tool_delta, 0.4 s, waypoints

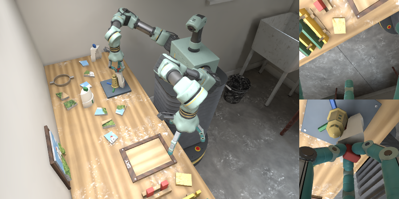R -182 844 1053, 3 100 1, 92 -4 39, 12, tips 0 -13 143, 12 7 144, -13 6 144. L 142 690 448, 0 100 0, -40 0 92, 142, tips 0 82 147, 71 -41 147, -71 -41 147. Base. Camera 994, 2 73 68, 100 -2 0

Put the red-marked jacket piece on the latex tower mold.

R502494503500500500505t500519488i467486472m533485472 L500500500500500500500 B500500500
